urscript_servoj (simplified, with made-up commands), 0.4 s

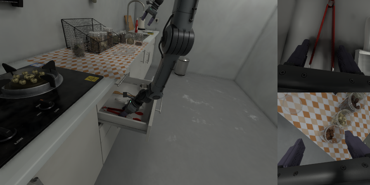R joints 6 123 -64 119 1 7 -130, 311 -567 511, 46 9 -88, 74 -58 33, 94. L joints -3 16 -70 41 34 -9 -119, 256 217 22, 62 0 -78, 0 -100 1, 66. Torso joints 550. Base. Camera 63 803 584, 14 -83 -54, -97 -23 10
right: servoj([0.1028, 2.1549, -1.1188, 2.0750, 0.0138, 0.1210, -2.2703])
right: rq_move(0)
left: servoj([-0.0533, 0.2799, -1.2277, 0.7204, 0.5965, -0.1578, -2.0698])
left: rq_move(76)
set_torso([0.550])
set_base([0.000, 0.000, 0.0000])

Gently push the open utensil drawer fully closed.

right: servoj([0.1027, 2.1550, -1.1198, 2.0756, 0.0144, 0.1207, -2.2707])
left: servoj([-0.0863, 0.3439, -1.2401, 0.8592, 0.6354, -0.2209, -2.1093])
